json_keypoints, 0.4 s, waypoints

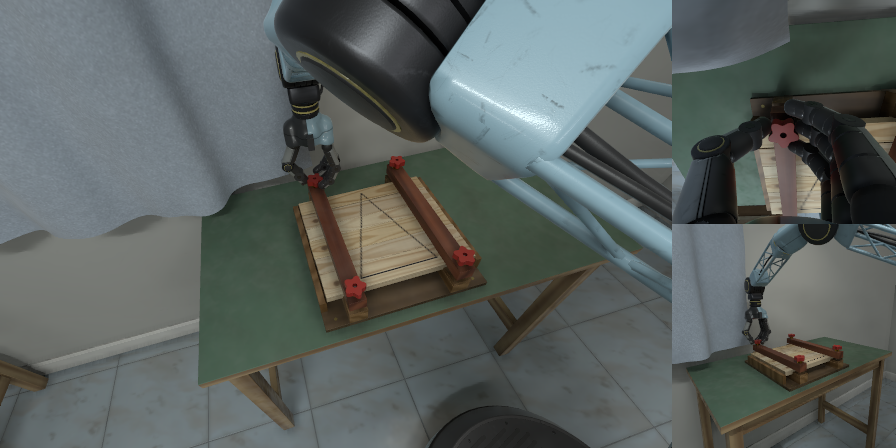R 891 58 886, 0 0 -100, -42 -91 0, 30, tips 0 -28 175, 30 9 174, 0 25 179, -30 17 176. Base. Camera 330 337 1385, 58 -34 -74, -56 -83 -5
{"arm": {"points": [891.1, 57.4, 1005.6, 901.9, 80.6, 885.7, 880.8, 34.9, 885.5], "thumb": [0.0, -28.1, 174.8], "index": [30.3, 8.7, 174.0], "middle": [0.0, 25.5, 178.7], "ring": [-30.3, 16.8, 176.3]}, "base": [0.0, 0.0, 0.000]}

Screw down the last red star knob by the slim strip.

{"arm": {"points": [890.8, 57.2, 1004.7, 904.6, 86.8, 884.8, 877.3, 28.5, 884.6], "thumb": [0.0, -36.9, 175.7], "index": [30.3, 28.1, 177.3], "middle": [0.0, 31.5, 177.8], "ring": [-30.3, 28.5, 177.2]}}
